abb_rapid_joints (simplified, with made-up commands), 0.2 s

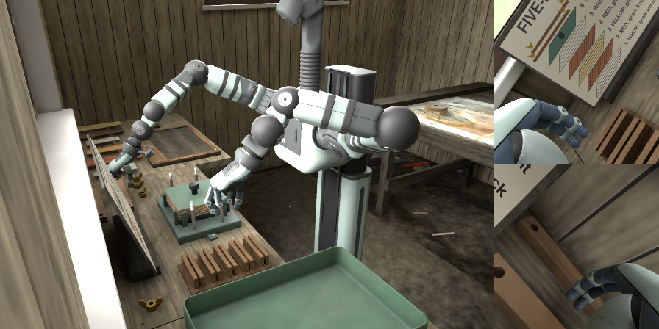R joints 122 23 36 81 34 -2 -28, 646 -211 52, 0 0 -100, 100 -1 0, 39, tips 13 14 105, 20 65 105, 5 65 106, -9 34 55. L joints 145 64 59 116 69 -5 -48, 477 291 178, -1 0 -100, -98 18 1, 32, tips 13 -17 104, 20 -62 105, 5 -62 105, -8 -34 55. Torso joints 618. Base. Camera 757 994 611, -40 -83 -40, -90 44 -3
T_ROB_R: MoveAbsJ [121.8,23.2,36.1,81.3,34.1,-2.3,-27.8], v10, fine, tool0;
T_ROB_R: g_MoveTo 38.6;
T_ROB_R: Set_thumb [12.6,13.6,104.5];
T_ROB_R: Set_index [20.0,64.9,105.1];
T_ROB_R: Set_middle [5.1,64.7,105.6];
T_ROB_R: Set_ring [-8.7,34.0,55.1];
T_ROB_L: MoveAbsJ [144.7,64.2,59.2,115.8,69.0,-5.2,-48.4], v10, fine, tool0;
T_ROB_L: g_MoveTo 31.6;
T_ROB_L: Set_thumb [12.8,-17.4,104.1];
T_ROB_L: Set_index [20.0,-61.6,105.3];
T_ROB_L: Set_middle [5.1,-61.6,105.4];
T_ROB_L: Set_ring [-8.4,-33.9,55.3];
Set_torso [618.5];
Set_base [0.0,0.0,0.0];

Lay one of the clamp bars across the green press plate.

T_ROB_R: MoveAbsJ [120.7,23.4,36.6,81.5,34.0,-1.0,-28.0], v30, fine, tool0;
T_ROB_R: Set_thumb [12.6,13.7,104.5];
T_ROB_R: Set_index [19.6,65.4,105.1];
T_ROB_R: Set_middle [5.1,64.8,105.6];
T_ROB_R: Set_ring [-8.7,34.0,55.2];
T_ROB_L: MoveAbsJ [144.6,64.2,59.2,115.9,68.9,-5.1,-48.4], v10, fine, tool0;
T_ROB_L: g_MoveTo 31.5;
T_ROB_L: Set_thumb [12.9,-17.7,104.1];
T_ROB_L: Set_index [19.4,-60.9,105.3];
T_ROB_L: Set_middle [4.8,-61.4,105.4];
T_ROB_L: Set_ring [-8.4,-34.0,54.9];
